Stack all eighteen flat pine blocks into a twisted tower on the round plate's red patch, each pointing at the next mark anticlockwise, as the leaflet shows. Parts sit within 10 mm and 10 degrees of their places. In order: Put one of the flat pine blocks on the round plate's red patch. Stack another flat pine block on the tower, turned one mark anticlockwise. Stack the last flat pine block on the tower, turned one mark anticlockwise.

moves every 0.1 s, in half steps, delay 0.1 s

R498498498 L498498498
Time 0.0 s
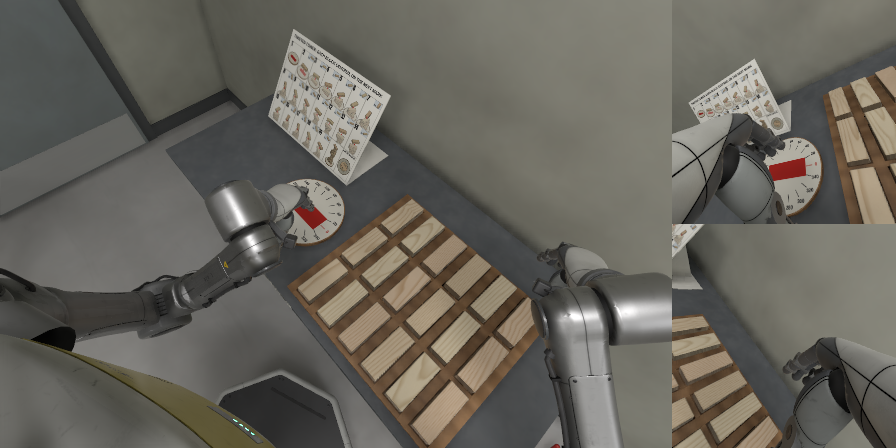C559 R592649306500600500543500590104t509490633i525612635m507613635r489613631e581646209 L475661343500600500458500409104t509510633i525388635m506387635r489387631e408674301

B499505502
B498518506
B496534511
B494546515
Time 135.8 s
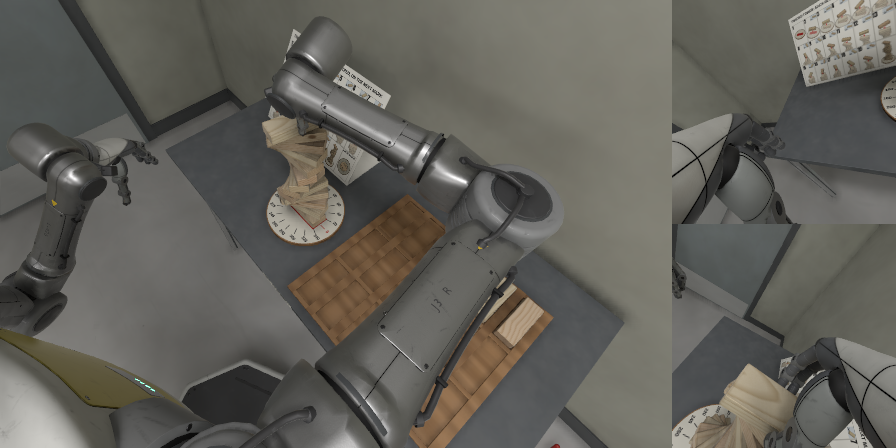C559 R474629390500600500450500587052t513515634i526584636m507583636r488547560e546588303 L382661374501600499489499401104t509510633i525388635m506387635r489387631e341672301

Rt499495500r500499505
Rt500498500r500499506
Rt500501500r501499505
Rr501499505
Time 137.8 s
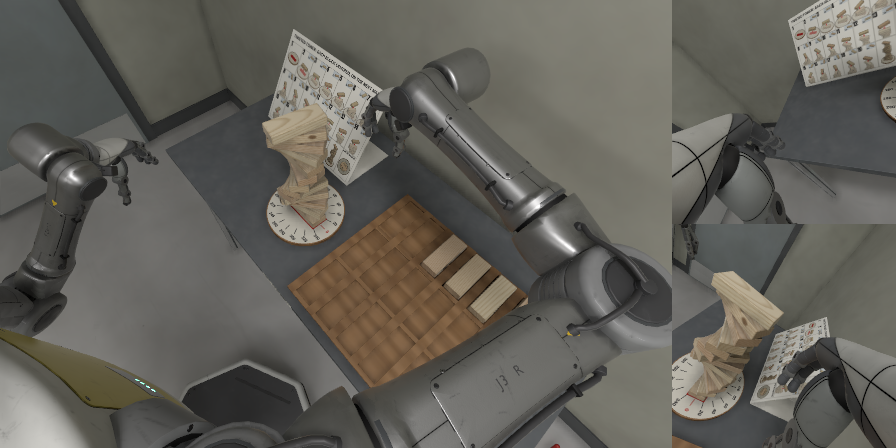C559 R526638379499600500443499582062t512512634i526590636m507590636r489543571e567590274 L382661374501600499489499401104t509510633i525388635m506387635r489387631e341671301

R558594472500496498500e508538473
R558592470500496498500e506540474
R556594468500496500500e504542474
R556592468500496500500e503538476
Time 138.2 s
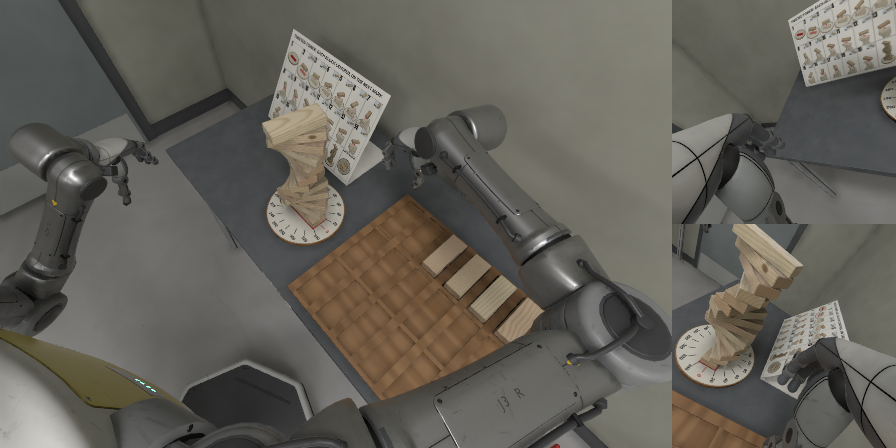C559 R538658373499600500440500580062t512512634i526590636m507590636r489543571e568597268 L382661374500600499489499401104t509510633i525388635m506387635r489387631e341672301

R558592464500496500500
R560590462500496500500
R562588462500496498500
R562584460500494498500
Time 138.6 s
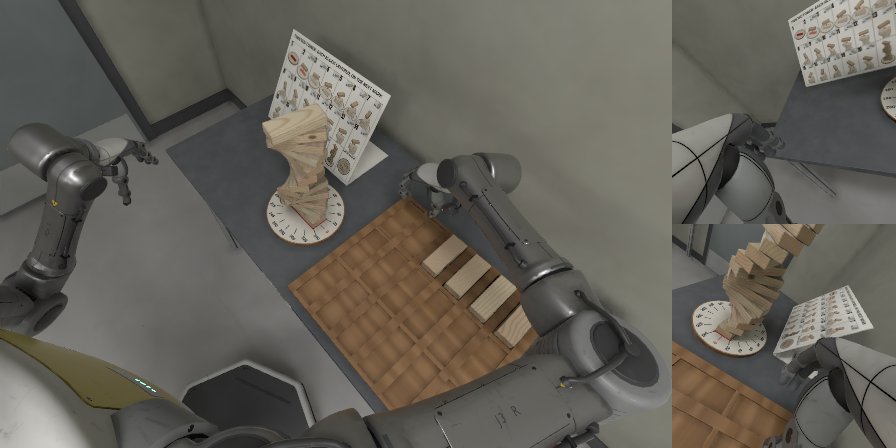C559 R551677365499600500438500578062t512512634i526590636m507590636r489543571e569606262 L382661374500600499489499401104t509510633i525388635m506387635r489387631e341672301

R564582458
R567580456500496500500
R564572458500496500500
R558562460500496498500
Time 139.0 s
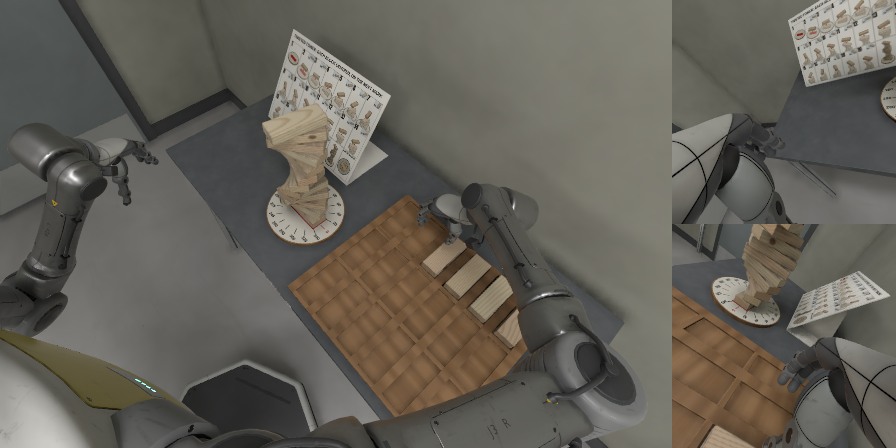C559 R565694357499600500435499576062t512512634i526590636m507590636r489543571e567614259 L382661374500600499489499401104t509510633i525388635m506387635r489387631e341672301

R544544469
R531528478500498498500e492510506
R515514487
hold
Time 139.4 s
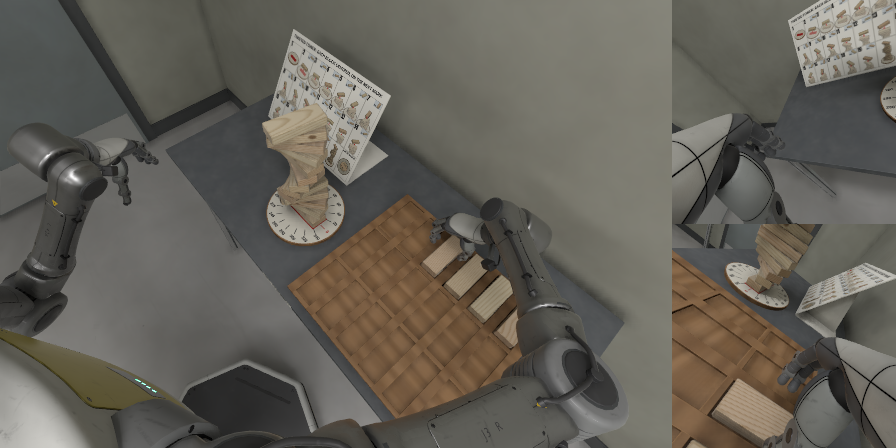C559 R572702352500600500434500575062t512512634i526590636m507590636r489543571e566617259 L382661374500600499489499401104t509510633i525388635m506387635r489387631e341671301

hold
hold
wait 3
R496496500
hold
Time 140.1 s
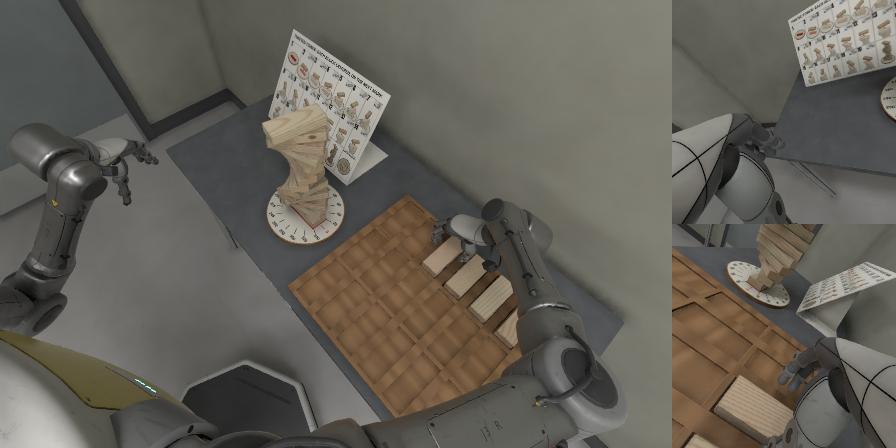C559 R572702352500600500434500575062t512512634i526590636m507590636r489543571e566617259 L382661374500600499489499401104t509510633i525388635m506387635r489387631e341671301

hold
hold
R498514498
R498530498t500501500i500498500m500498500
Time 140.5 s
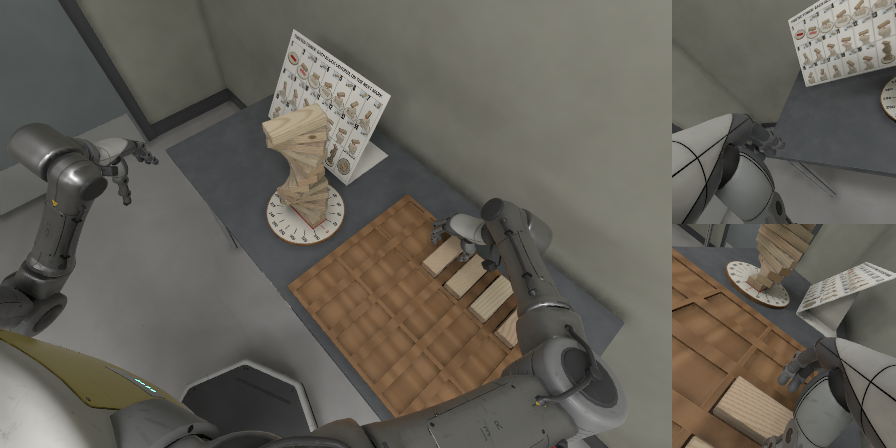C559 R572702352500600500434500575062t512512634i526590636m507590636r489543571e565618259 L382661374500600499489499401104t509510633i525388635m506387635r489387631e341671301

R498536498t501505500i500495500m500494500
R498532500t501508500i500492500m500491500
R498524500t502510500i500495500m500494500
R496516498t501504500i500495500m500494500
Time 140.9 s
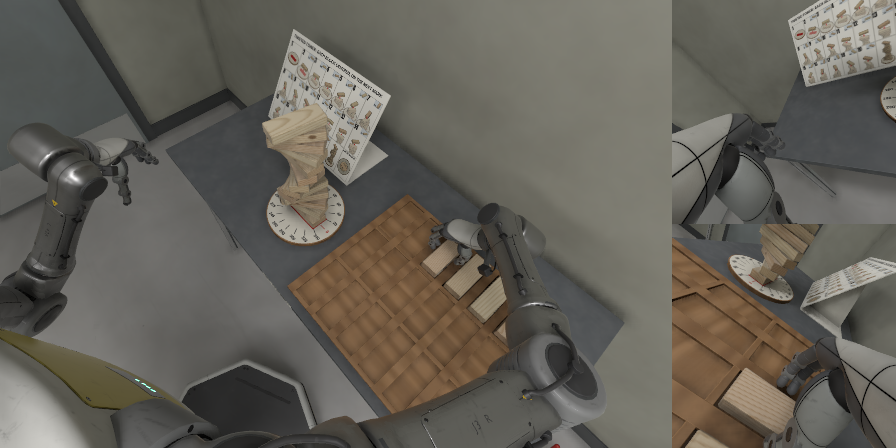C559 R572710352500600500434500575049t513518634i526584636m507583636r489543571e562622262 L382661374500600499489499401104t509510633i525388635m506387635r489387631e341671301

R498506498t500503499m500497499
R498498498t501515497i499492499m500491497r500501498
R500480498t502527493i498487497m499487495r500500497
R498456498t502529493i498486497m499486496r500500497
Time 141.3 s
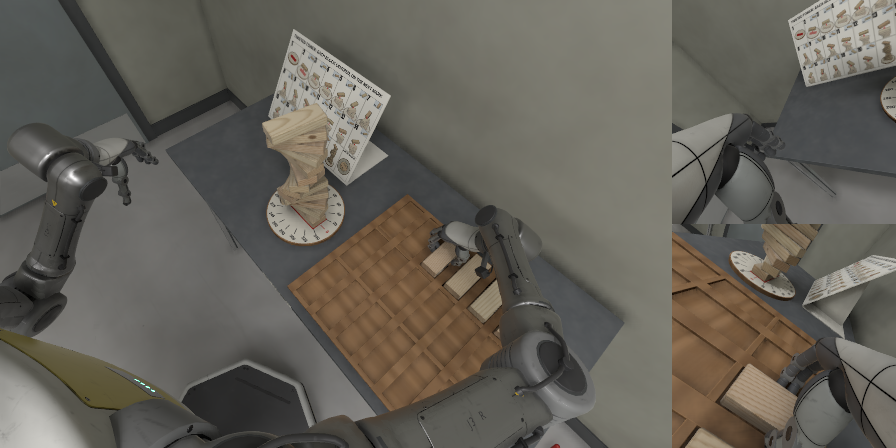C559 R572711352500600500434500575045t513519634i526581636m507581635r489544570e563622262 L382661374500600499489499401104t509510633i525388635m506387635r489387631e341671301

R488424507t502529493i499486497m499485496r500500497
R475402514t502527493r500500497e527444490
R465392518500498500500t502525495i499488498m500487497r500500497
R457394519500496502500t501523495i499489498m500488497r500501497
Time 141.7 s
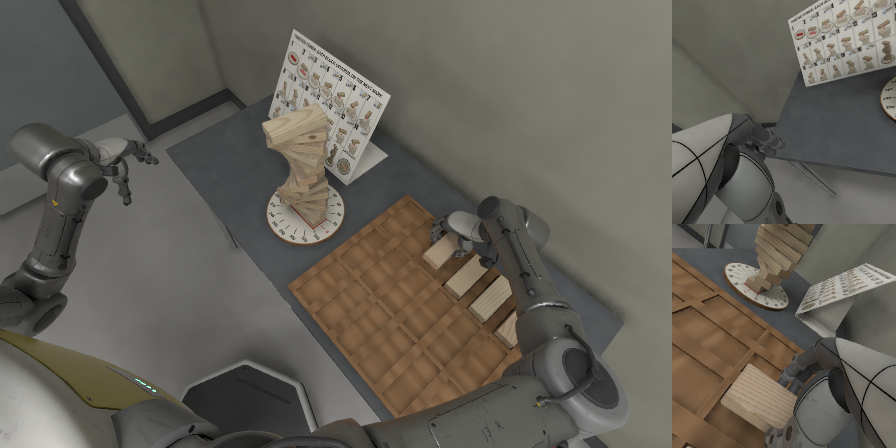C559 R569695354500600500434500575044t514520634i526581635m507581635r489544566e568611258 L382661374500600499489499401104t509510633i525388635m506387635r489387631e341672301

R451396519500496502500t501521496i499490498m500489497r500501497
R449398517500496502500t501518497i499491499m499490498r500501497
R447402517t500517497i499492499m499491498r500501497
R443402518500496500500t500516497i499493499e505456516
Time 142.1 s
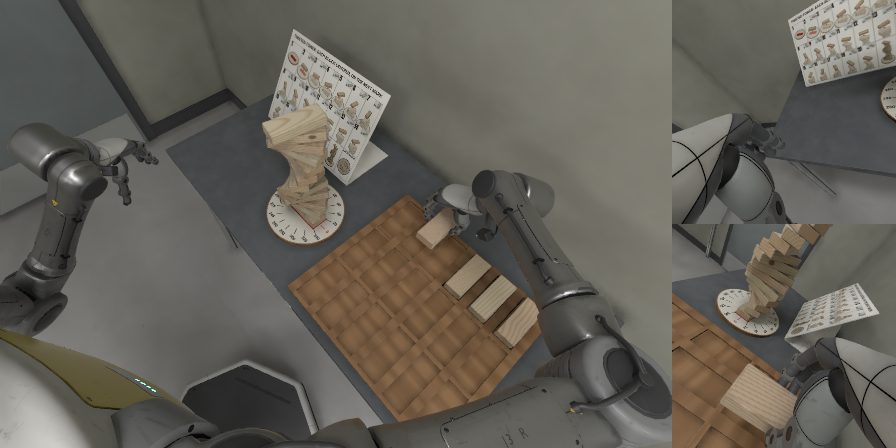C559 R559674358500600500432500573045t513519634i526581635m507580636r489545562e571602257 L382661374500600499489499401104t509510633i525388635m506387635r489387631e341672301

R439404520t500515498m500492498r500501499e503454520
R437406520500496500500t500514498r500501499e499460524
R435410520500496502500t500515498e497466524
R431410520500496502500t500516497i500494499
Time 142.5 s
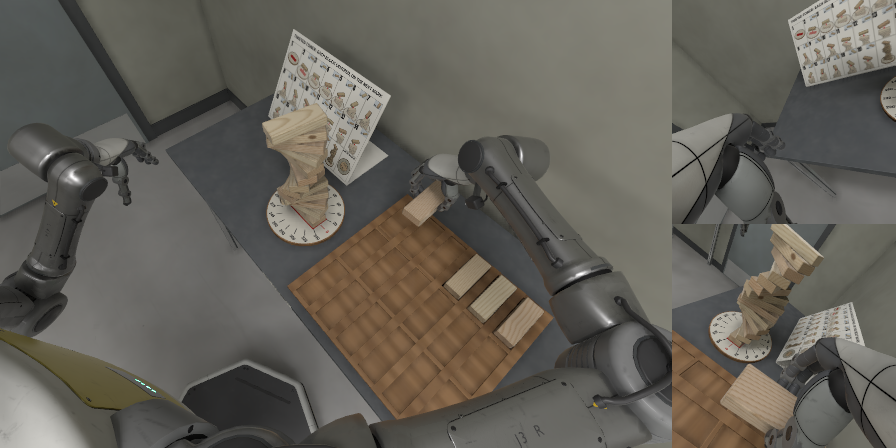C559 R547654363501600500430500571045t513519634i525580635m507580636r489546560e572593260 L382661374500600499489499401104t509510633i525388635m506387635r489387631e341671301

R429414520t500516497
R427414523500496500500t500516497
R423418523t500516497i499493499
R421422523500496500500t500516497
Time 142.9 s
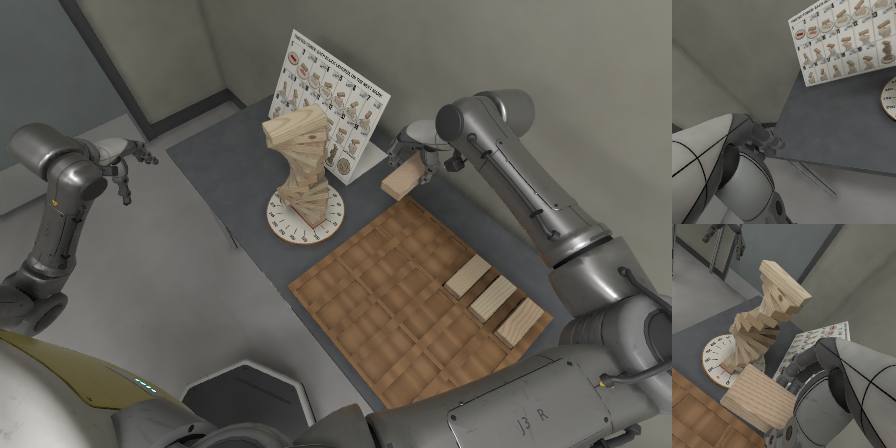C559 R532637367500600500428500570045t513519634i526581635m507581636r489546560e570586267 L382661374500600499489499401104t509510633i525388635m506387635r489387631e341672301

R417426525500496502500t500516497
R415430525500496502500t500516497e475470556
R412436528t500516497
R410442530500496500500t500516497
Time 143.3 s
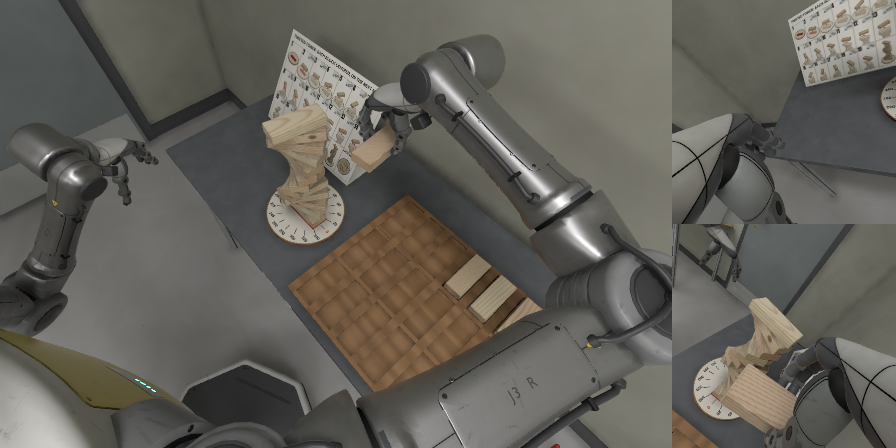C559 R516622373500600500427500568045t513519634i525581635m507581636r489546560e565580278 L382661374500600499490499401104t509510633i525388635m506387635r489387631e341672301

R404452532t500516497
R402460536502496500500t500516497
R398474536t500516497
R400488538502496502500t500516497e446492567
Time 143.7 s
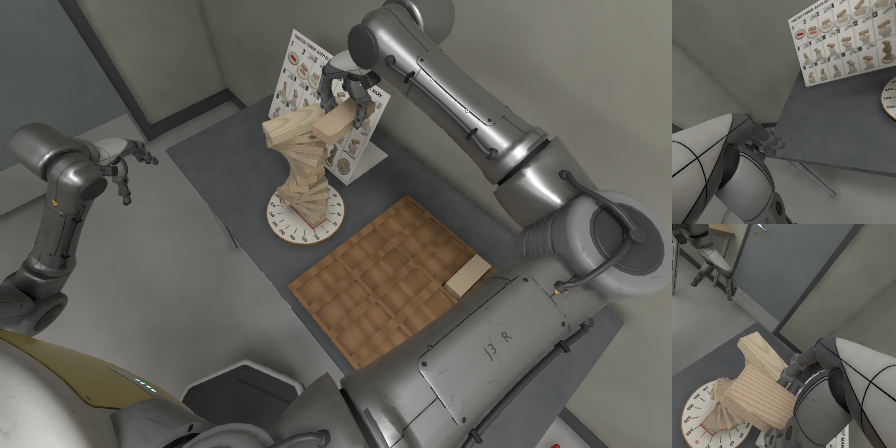C559 R496613381500600500425500566045t513519634i525581635m507581636r489546560e556577292 L382661374500600499489499401104t509510633i525388635m506387635r489387631e341672301

R408502536t499517497e448498559
R424512531502498500500t499516497 Le496498502
R445516521t499516497
R465510514t499516497
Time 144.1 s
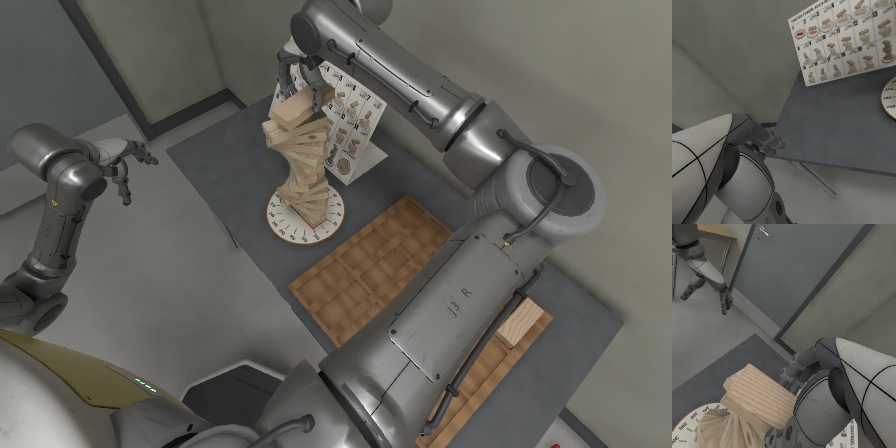C559 R477614389500600499424500564045t513519634i525581635m507581636r489546560e546577303 L382661375500600499489499401104t509510633i525388635m506387635r489387631e340671301

R484508503t499516497
Rt499516497
Rt499516497
Rt499516497
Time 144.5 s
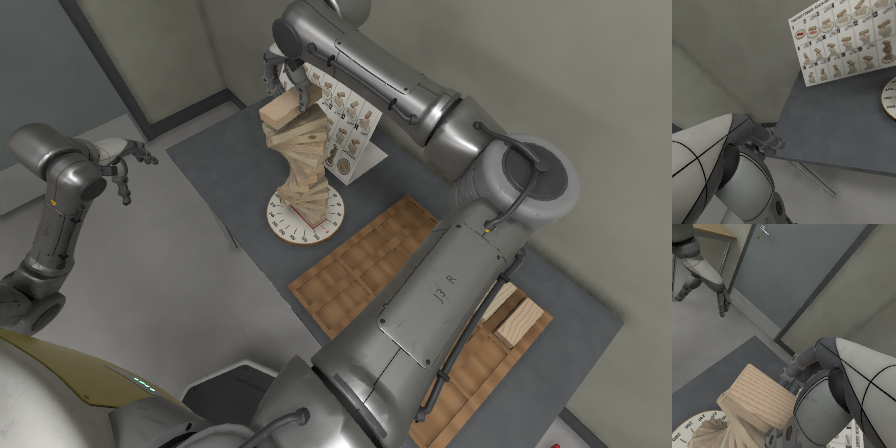C559 R474616390500600500424500565045t513519634i525581635m507581636r489546560e545578304 L382661374501600499489499401104t509510633i525388635m506387635r489387631e340671301

Rt499516497
Rt499516497
R502498498t499516497i500493499
R504500496t499516497
Rt499516497
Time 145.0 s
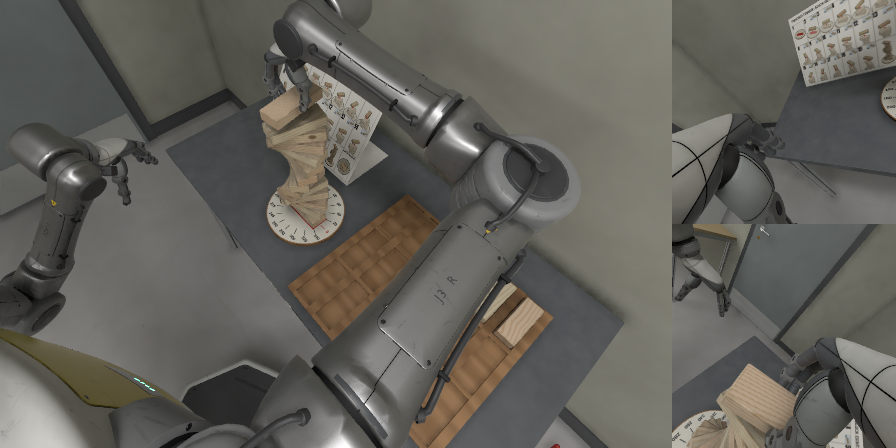C559 R475616390500600500424500565045t513519634i526581635m507581636r489546560e545578304 L382661374501600499489499401104t509510633i525388635m506387635r489387631e340671301

Rt499516497
Rt499516497
Rt499516497
R500504498t499516497
R500516496t499516497
R500524496t499516497
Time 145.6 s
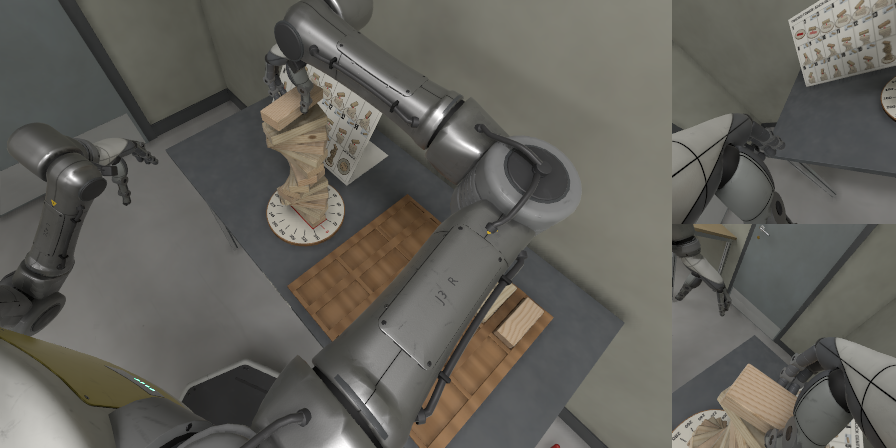C559 R475617390500600500424500565045t513519634i526581635m507581636r489546560e546579304 L382661374501600499489499401104t509510633i525388635m506387635r489387631e340671301

R500524496t499516497
R500518498t499508499i500497500m500496499
R500512498500498500500t500501500i500499500m500499500
Rt500499500i500501500m500501500
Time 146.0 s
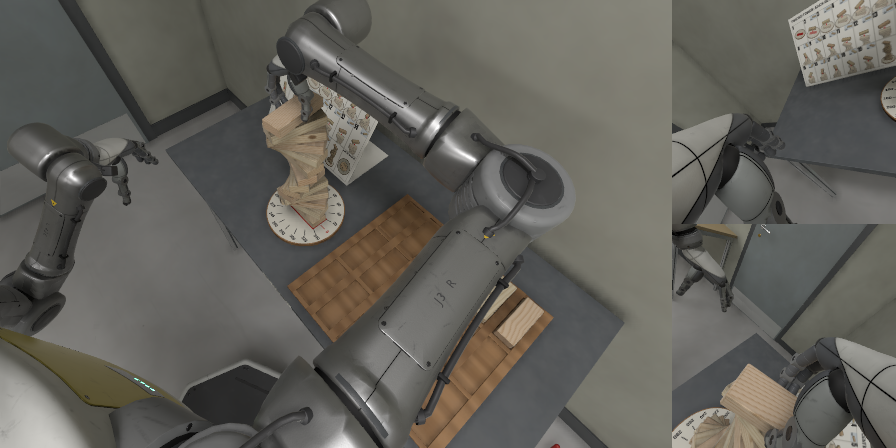C559 R475622390500600500424500564046t513519634i526581636m507581636r489546560e546582304 L382661374501600499489499401104t509510633i525388635m506387635r489387631e340671301

R500500496500500500500
Rt500499500i500501500m500501500
Ri500501500m500501500
Rt499496500i500505500m500505500r500500501
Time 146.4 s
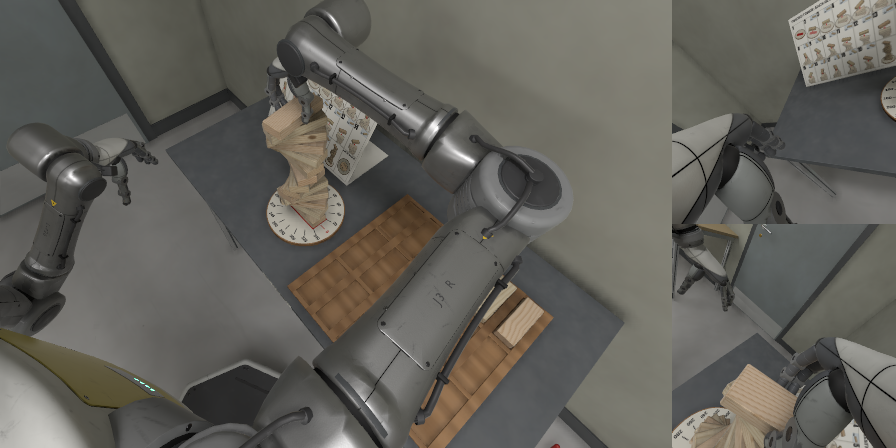C559 R474622390500600500423500564050t513517634i526582636m507583636r489546560e546582304 L382661374501600499489499401104t509510633i525388635m506387635r489387631e340671301

Rt499494500i500508500m500508500r500498505
Rt499495500r500497507
Rt500498500r500497507
R500494498r500499506
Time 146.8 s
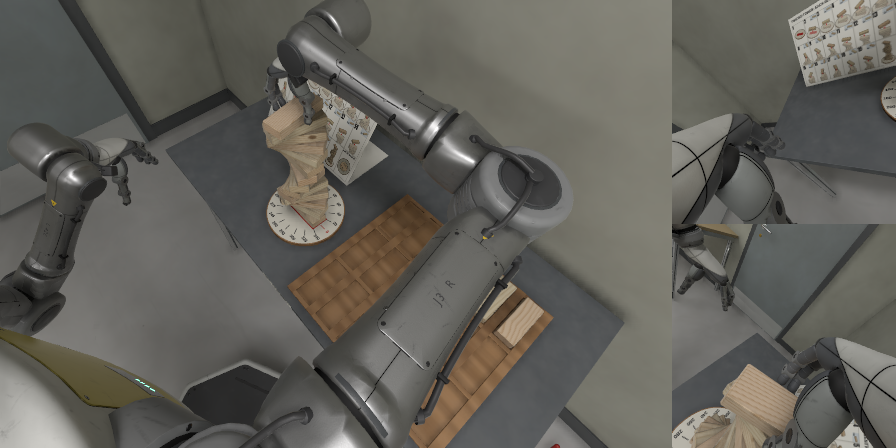C559 R475622390500600500423500564062t512512634i526590636m507590636r489543567e546582304 L382661374501600499489499401104t509510633i525388635m506387635r489387631e340671301

R500476498i499500500
R510458493
R543452483r500500501
R580456471500502500500
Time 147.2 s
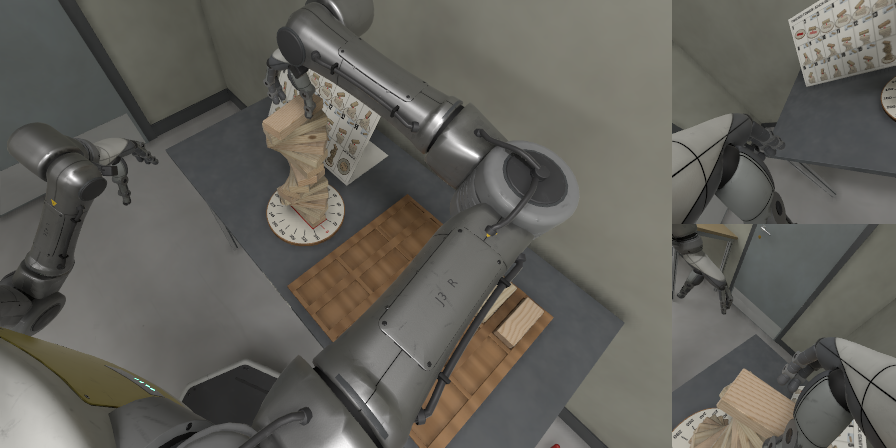C559 R478616389500600500423500564062t512512634i525590636m507590636r489543571e547578302 L382661375501600499489499401104t509510633i525388635m506387635r489387631e340671301

R602466466
R608476465500504500500
R608492467
R604510469498502500500e539502447
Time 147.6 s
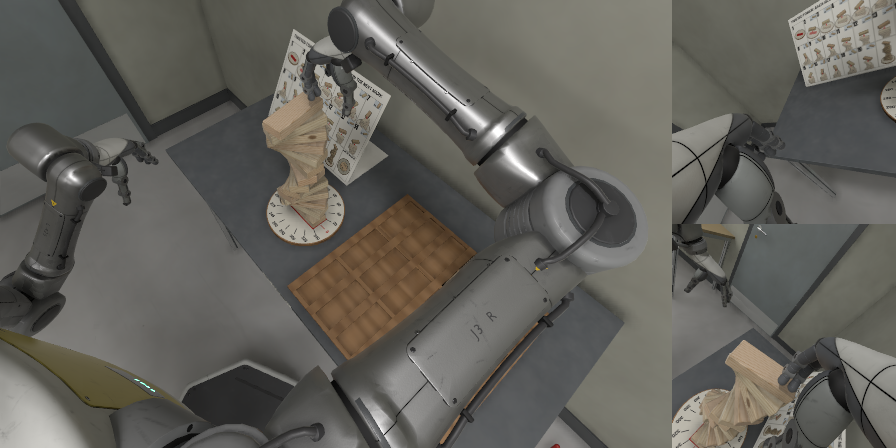C559 R500611382500600501425499566062t512512634i525590636m507590636r489543571e558577290 L382661374501600499489499401104t509510633i525388635m506387635r489387631e340671301

R597536474498502500500
R587558477498504500500
R573578479
R563588480500504498500
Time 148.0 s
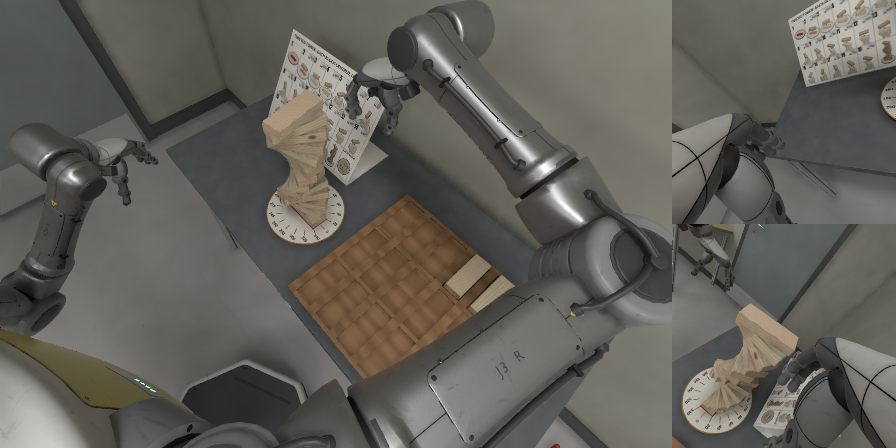C559 R518622377499600500426499567062t512512634i525590636m507590636r489543571e565582279 L382661374501600499489499401104t509510633i525388635m506387635r489387631e340671301

R555594479
R551594477500502500500e512542469
R549594475500504500500e510540471
R550594473e510536467
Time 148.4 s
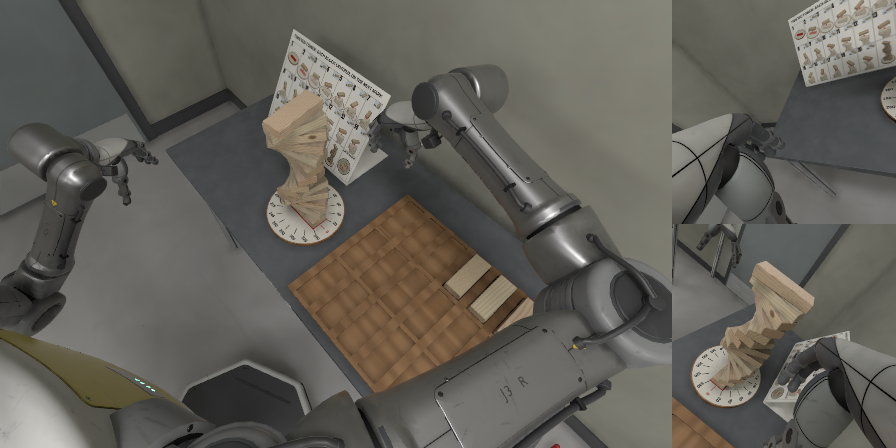C559 R529642373499600500428500569062t512512634i525590636m507590636r489543571e568591272 L382661374501600499489499401104t509510633i525388635m506387635r489387631e340671301

R552592469e508540467
R554588467500502500500e506540468
R558586462500504500500e506538468
R560584460500504498500
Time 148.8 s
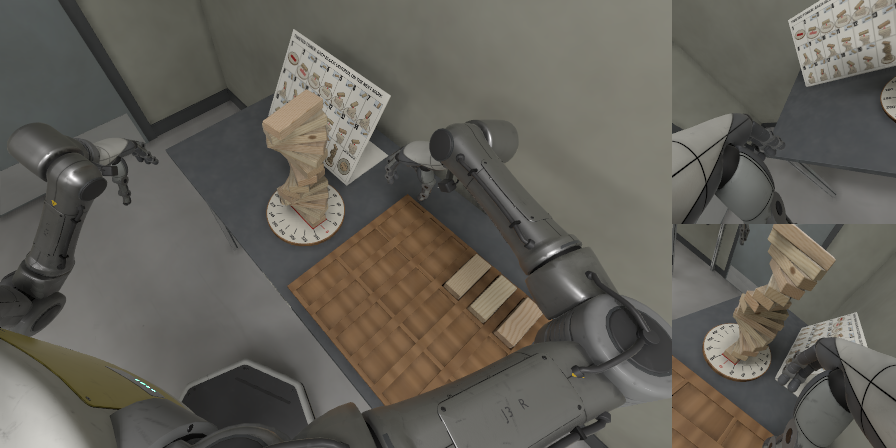C559 R541662366499600500429499571062t512512634i525590636m507590636r489543571e569598264 L382661374500600499489499401104t509510633i525388635m506387635r489387631e340671301

R562580458500504498500
R563576456
R567572454500504500500
R571570451
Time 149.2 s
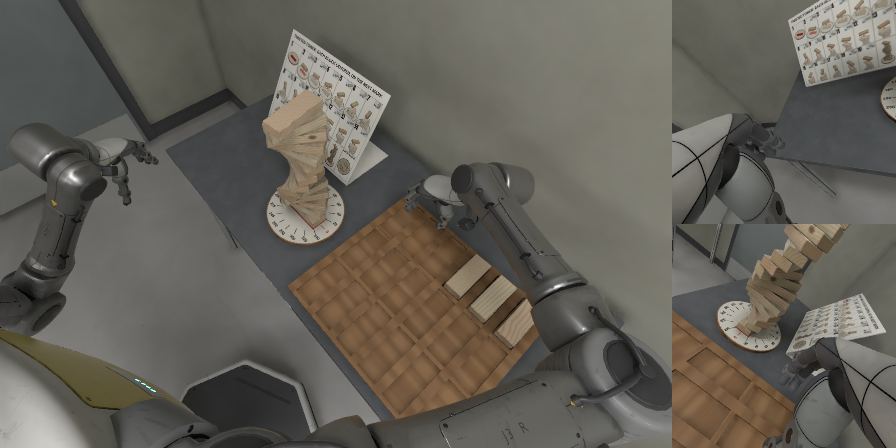C559 R555678357499600500431500572062t512512634i525590636m507590636r489543571e570605257 L382661374500600499489499401104t509510633i525388635m506387635r489387631e340671301

R573566449
R575562449500504498500e499522480
R575560447e497522484
R575554447500504500500e495524488
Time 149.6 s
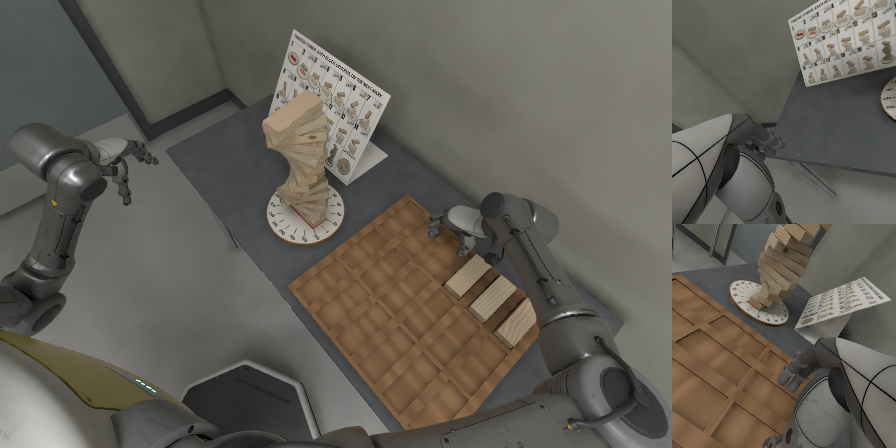C559 R571692347500600500433500574062t512512634i525590636m507590636r489543571e570610251 L382661374500600499489499401104t509510633i525388635m506387635r489387631e340671301

R569546452
R560538458500502498500
R542526469
R527516480
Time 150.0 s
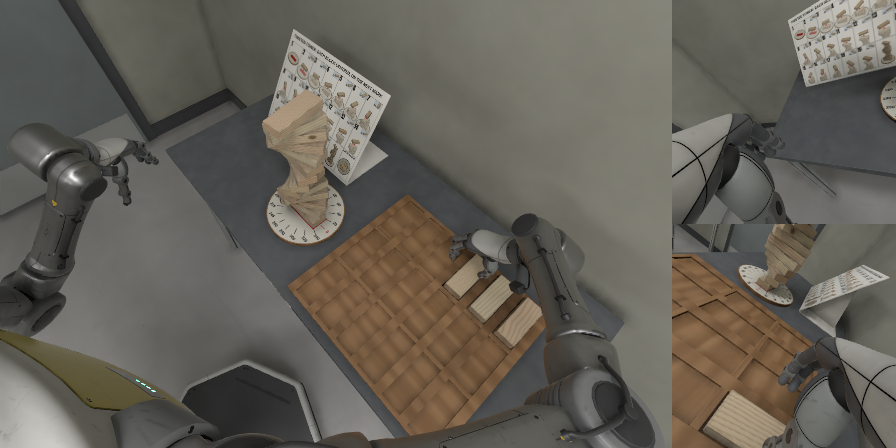C559 R584701338499600500434499575062t512512634i525590636m507590636r489543571e569615250 L382661374500600499489499401104t509510633i525388635m506387635r489387631e340671301

R511504491
R502500496
hold
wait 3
R496496500
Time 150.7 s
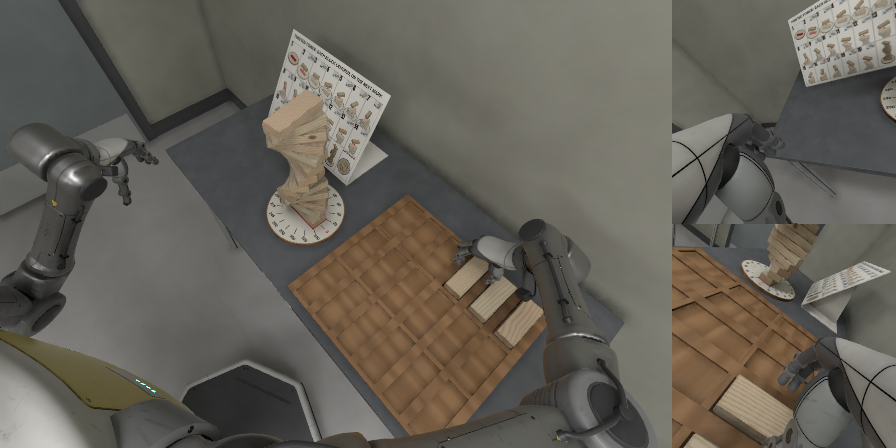C559 R585702337500600500434500575062t512512634i525590636m507590636r489543571e569616250 L382661374500600499489499401104t509510633i525388635m506387635r489387631e340671301

R496494502
hold
hold
R496500498
R496514498
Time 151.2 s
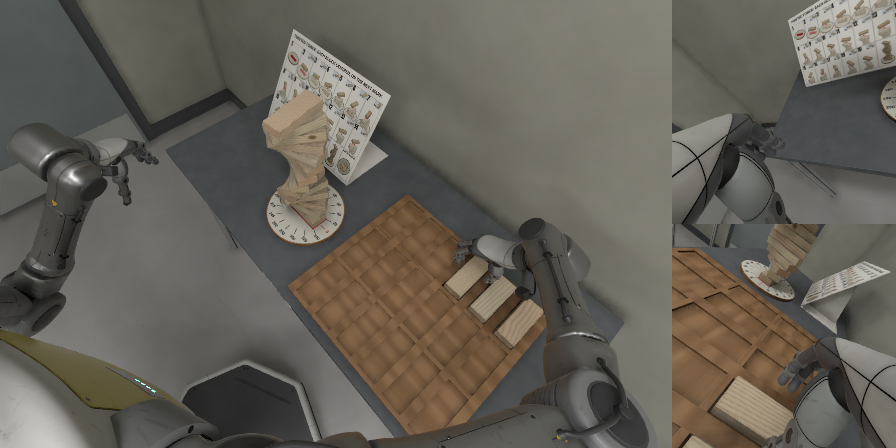C559 R585702337500600500434500575062t512512634i525590636m507590636r489543571e569615250 L382661374500600499489499401104t509510633i525388635m506387635r489387631e340671301

R498528498t500501500i500499500m500498500
R498534498t501505500i500495500m500494500
R498534496t501508500i500492500m500491500
R496526496t502510500i500490500m500494500
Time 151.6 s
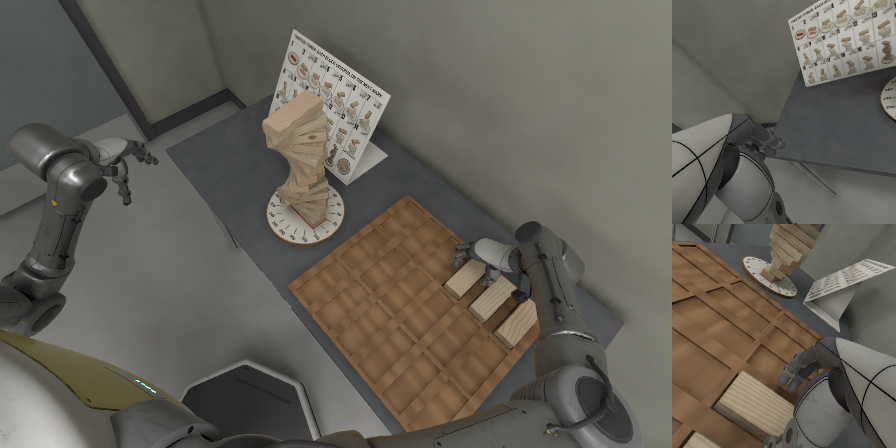C559 R585708337500600500434500575056t513514634i525587636m507586636r489543571e566620252 L382661374500600499489499401104t509510633i525388635m506387635r489387631e340671301

R498516498t501504500i500495500m500494500
Rt500499500i500499500m500498499
R498498498t501511498i500494499m499493498r500501499
R498478498t502524495i499489498m499489497r500500497
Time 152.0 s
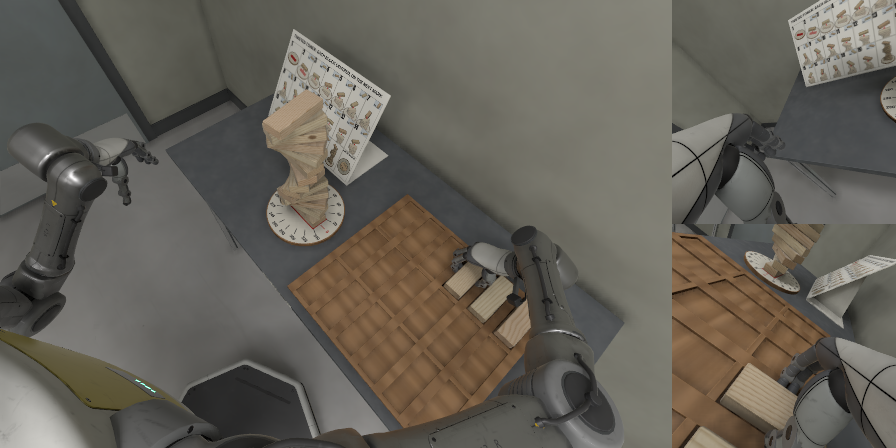C559 R585711337500600500434500575048t513518634i525582636m507582636r489543571e566621253 L382661374500600499489499401104t509510633i525388635m506387635r489387631e340671301

R496454498t503531492i499486497m499486496r500500497e517470487
R482422503500498500500t502527493r500500497e525450478
R466400508500494500500t502526494i499486497m500485496r500500497e524442472
R455390513500492500500t502524494m500486496r500500497e523442481
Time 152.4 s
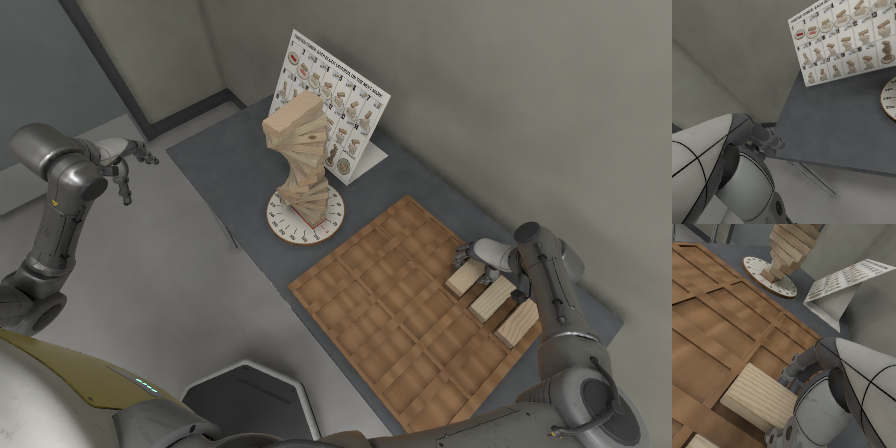C559 R583700337500600500433500574044t514520634i526581635m507581635r489544567e570612248 L382661374500600499489499401104t509510633i525388635m506387635r489387631e340671301

R451392515500490502500t501522495i499488498m500488497r500501497e517446489
R447394519500490502500t501520496i499490498m499489497r500501497e514448499
R443396522500490502500t501518497i499491499m499490498r500501497
R439400522500490502500t501517497i499492499m500491498r500501497
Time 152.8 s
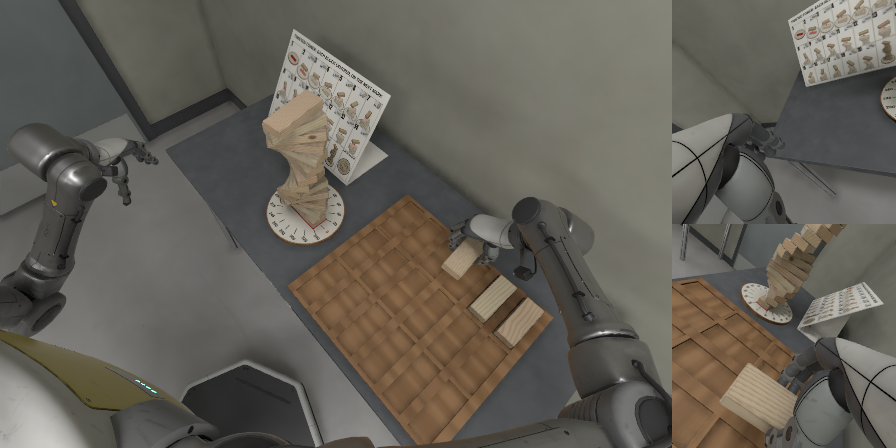C559 R573679341500600500428500569045t514520634i526580635m507581635r489544563e574600245 L382661374500600499489499401104t509510633i525388635m506387635r489387631e340671301

R437402524500490502500t501516497
R435402526500490500500t501515498m500492498r500501499
R432406528500490500500t501515498i499493499r500501499
R430408528500490502500t501514498e498466532
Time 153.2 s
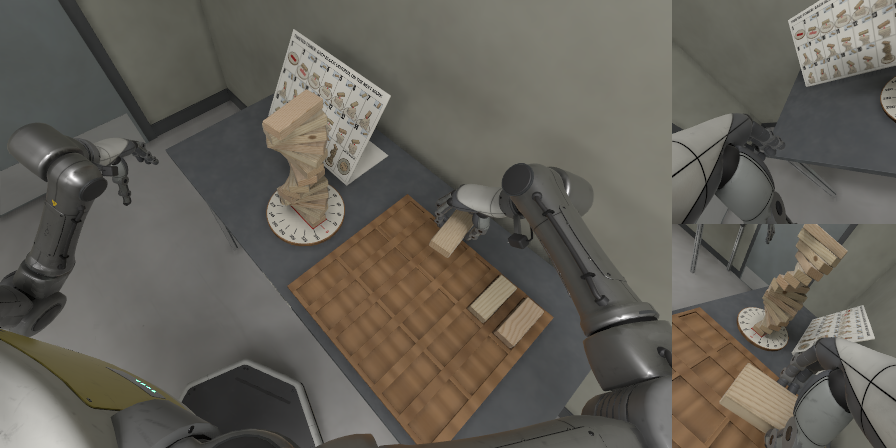C559 R560659347501600500423500564045t513519634i526580636m507580636r489546561e575593248 L382661374500600499489499401104t509510633i525388635m506387635r489387631e340671301

R428410531500490502500t501514498
R426414531500490500500t501514498
R424416533500490500500t501515498
R422418535500490502500t501515497
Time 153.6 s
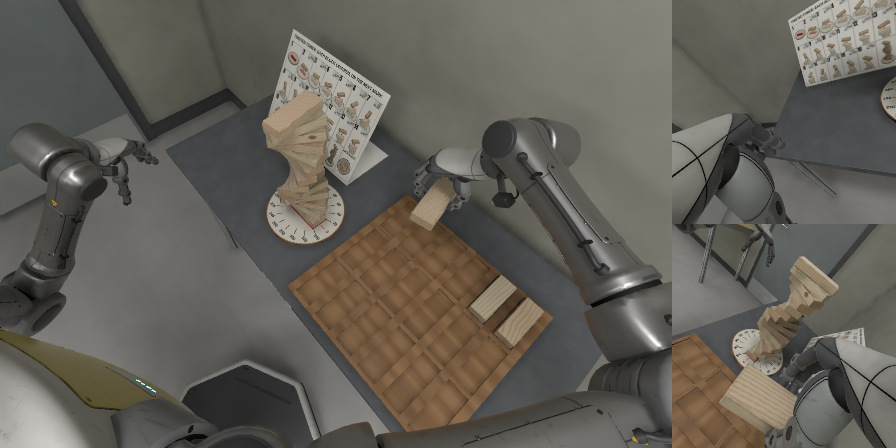C559 R546641353500600500419500558045t513519634i526580636m507580636r489546560e574587255 L382661374500600499489499401104t509510633i525388635m506387635r489387631e340671301

R420422535500490502500t501515497
R418426535500490500500t501515498
R416428537500490500500t501516498e476476568
R412432540500490500500t501517497i499492499e471474574
